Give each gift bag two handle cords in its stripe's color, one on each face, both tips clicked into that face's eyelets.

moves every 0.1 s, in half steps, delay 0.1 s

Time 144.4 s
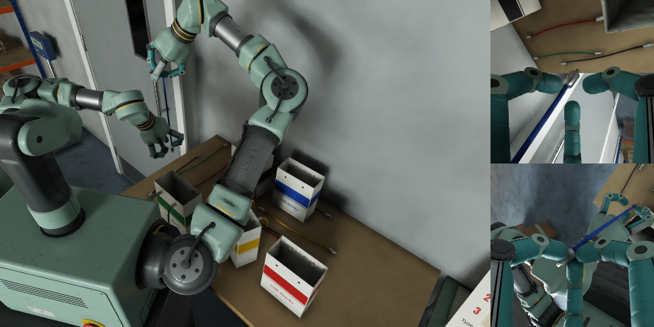C543 R446601449446582519561554442009t500486632i509508632m492508631e524580391 L448667451528588538457547423025t500520632i517490633m482490633e361615435

L509514504t500497500i495503500m504502500
L504506500t500496500i495503500m504502500
Lt500496500i495503500m504503500
Lt500496500i495503500m504503500
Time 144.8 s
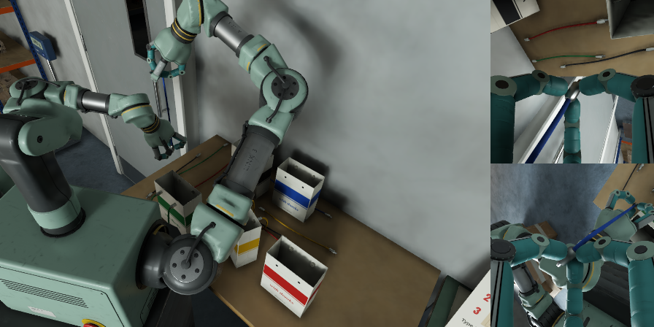C543 R446601449446582519561554442009t500486632i509508632m492508631e524580391 L450670453527589537457546422014t500516633i512493633m486492633e364617436

Lt500496500i495503500m504503500
Lt500500499i498501498m501500499
Lt500494495i490505491m510505492
Lt500487490i482510483m518510484
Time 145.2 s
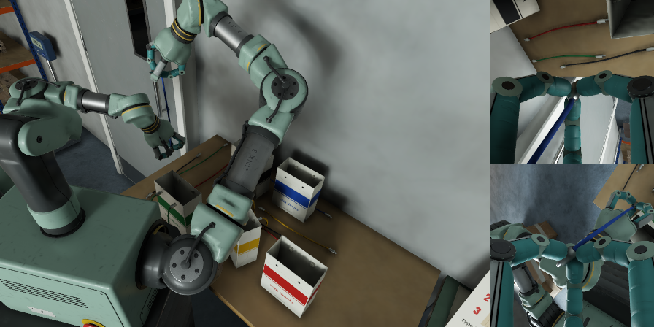C543 R446601449446582519561554442009t500486632i509508632m492508631e524580391 L450670453527589537457546422009t500514633i509495633m488493633e364617436

Lt500483487i478512478m522512478
Li479511480m521512480
hold
Li480511481
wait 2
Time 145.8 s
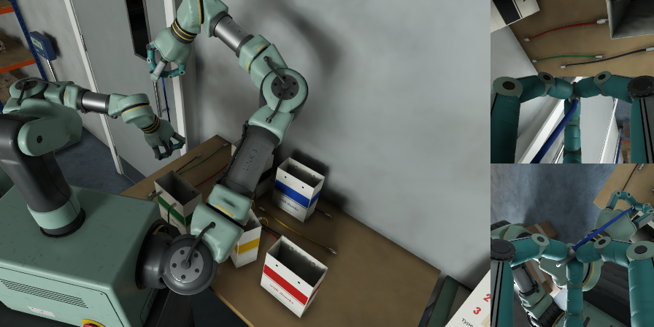C543 R446601449446582519561554442009t500486632i509508632m492508631e524580391 L450670453527589537457546422007t500513632i508496631m489494632e364617436

R505504498
R512516496 L499496497
R529534497503500499500 L499492497497496497500
R545554496503500497500 L496484499493492491500
R564576498504500495500 L493472501486482481500
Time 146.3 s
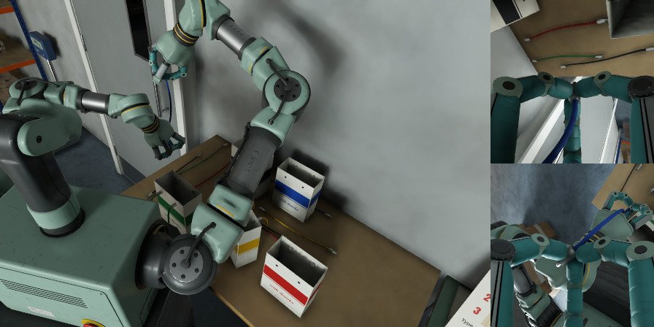C543 R447604449446582520561554442009t500486632i509508632m492508631e526582391 L450670453527589537458546422007t500513632i508496631m489494632e364617436

R574594498504500495500e569552483 L488458502478474474500e461528495
R582606499507500494500 L481442503467462463500
R585610498507498494500 L477428504458454455500
R583610497507498494500 L472416506447446449500
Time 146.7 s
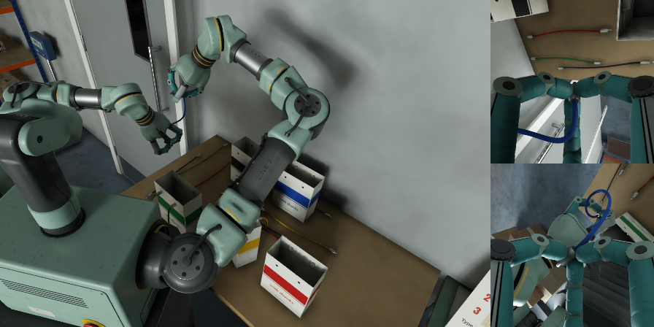C543 R460619449448582522562554444009t500486632i509508632m492508631e538590388 L448664453535588531475541412007t500513632i508496631m489494632e358620435

R577608496507498492500 L471408508438442445500
R553600497510498491500 L468402509432440445500
R525590497514498486500 L468402509427440447500
R483576500517498483500 L469402507422444452500i480510482m521513480
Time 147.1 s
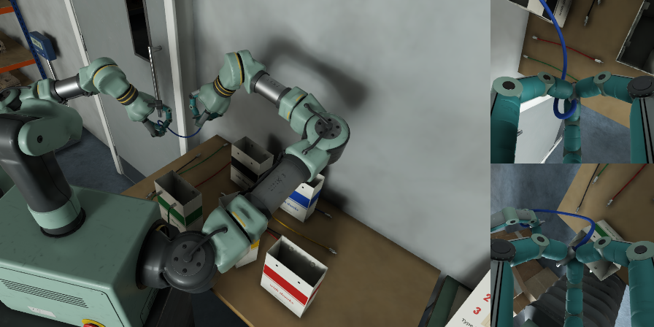C543 R473638449451583525565554447009t500486632i509508632m492508631e549601383 L444649454554582516516509402007t500513632i508496631m489494632e348626433

R446564500522498478500 L469404507419448455500
R407556501526496474500 L469404507416452458500
R380552499529494471500 L469406507412454460500t500483487i478512479m523513480
R362550501531494467500 L469406507409458463500
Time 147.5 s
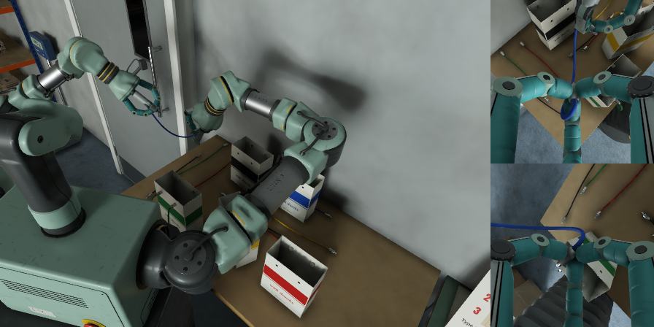C543 R468651450460585535572552454009t500486632i509508632m492508631e546603386 L440632455573568501541456420007t500513632i508496631m489494632e343630431

R357550501531494465500 L472408506409462468500
R360548500531494465500 L474414505414470472500e513514505
R369546499530494469500m502496498 L480424503423476478500
R387540498526496474500t500501499i501498499m498498499 L486442503438484484500
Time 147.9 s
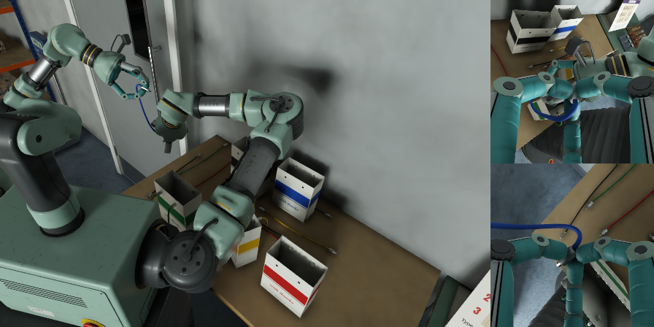C543 R444660451476584549584543466009t500486632i509508632m492508631e524598401 L435616457587549488542416466007t500512632i508496632m489494632e342633430

R408532499522498477500t500494500i508502500m491502501e363488535 L491454501453488488500
R434522499517498483500t500489501i513505501m486505501e392490521 L496470499471492493500
R455514499512498487500t500489501i512505501m487505501e424496512 L500480496483496495500
R477508497t500494500m492504501
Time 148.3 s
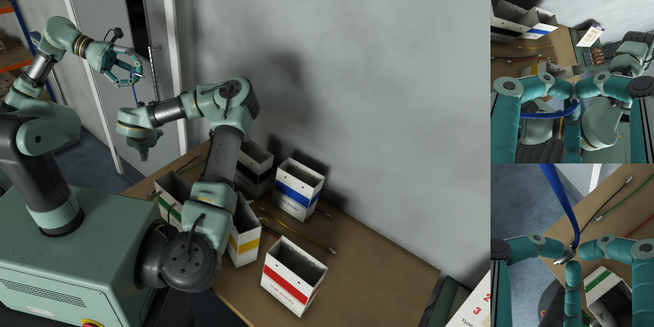C543 R426667452487579560590534474021t500480633i515509632m485509632e499595408 L432607457592536481536407498007t500512632i508496632m489494632e344634431

hold
Ri501501500
hold
hold
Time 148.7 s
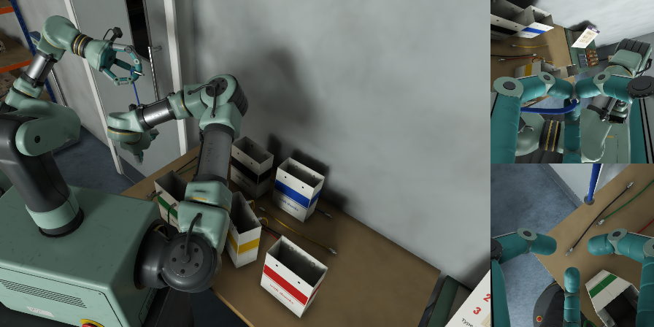C543 R423668452489578561591532475036t500474633i523513632m477513633e494595409 L432606457592534481535406502007t500512632i508496632m489494632e344634431

hold
R500488489
R504476480
R515464467499502502500
